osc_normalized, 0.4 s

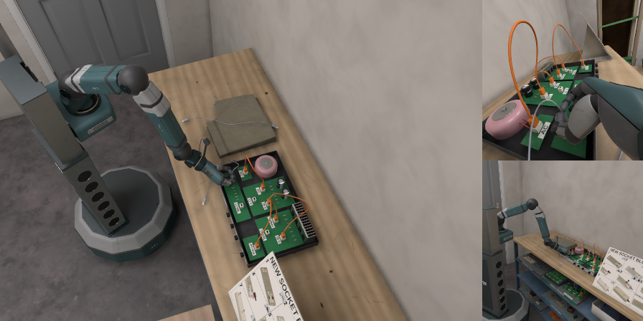R 346 -583 46, 75 -34 -57, -42 -91 -1, 0, tips 18 32 107, 20 49 105, 7 44 74. Base. Camera -188 -1208 1410, 37 41 -83, 74 -67 0

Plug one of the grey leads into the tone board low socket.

[0.001, 0.007, -0.083, 0.000, 0.000, 0.000, 0.99, 0.000, 0.000, 0.000, 0.000, 0.000, 0.000, 0.000, 0.000, 0.000, 0.000, 0.000, -0.002]
